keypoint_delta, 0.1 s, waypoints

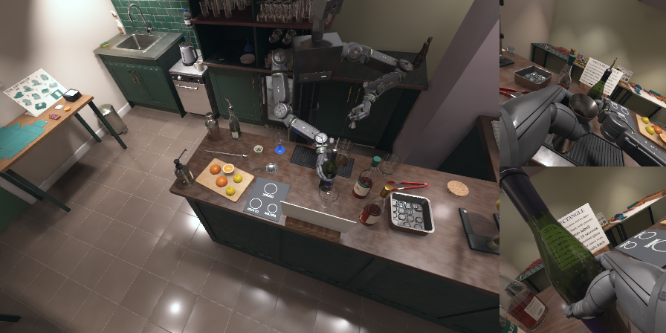R 315 1011 711, 54 33 -78, -82 -2 -57, 67, tips 12 2 105, 17 83 104, 3 81 106, -11 81 102, -25 79 90. L 454 867 970, -87 47 -15, -20 -7 98, 5, tips 13 -28 104, 20 -48 105, 5 -44 104, -9 -36 47, -18 -36 43. Base. Camera 1141, -8 79 61, 99 10 0

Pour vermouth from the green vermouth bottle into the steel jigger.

R500499500503502504496502499t500499500i500503500m500503500r500503500l500504498 L499506462528534461528525472t503490498i498507497m500501499r500500500l501501500 B500500500
